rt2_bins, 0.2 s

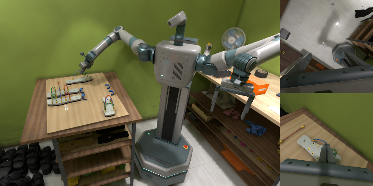R 82 -881 95, -10 -62 -78, -99 14 1, 2. L 471 381 319, 0 0 -100, 0 -100 0, 128. Base. Camera 1315 275 833, -79 -34 -51, -42 91 4

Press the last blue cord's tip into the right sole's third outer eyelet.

0 128 128 120 128 128 128 255 128 128 128 128 128 128 0 128 128 128
